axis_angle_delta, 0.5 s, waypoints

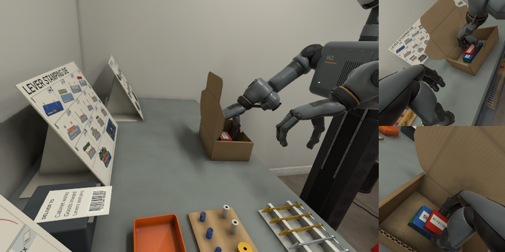R 609 46 52, 0 0 -100, 100 -6 0, 40, tips 16 18 123, 26 75 124, 6 75 124, -15 75 121. L 507 293 157, 1 0 -100, -91 42 -1, 57, tips 17 -10 124, 27 -83 125, 6 -83 125, -16 -84 121. Base. Camera 921 711 369, -22 -90 -38, -98 19 11

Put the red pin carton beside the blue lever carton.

right position: 0.0 0.0 -0.1; gripper: 4.7; thumb: 0.0 -0.3 0.0; index: 0.0 0.3 0.0; middle: 0.0 0.4 0.0; ring: 0.0 0.4 0.0
left position: 0.0 0.0 0.0; gripper: 5.7; thumb: 0.0 -0.1 -0.1; index: 0.0 0.0 0.0; middle: 0.0 0.0 0.0; ring: 0.0 0.0 0.0
base: 0.0 0.0 0.0
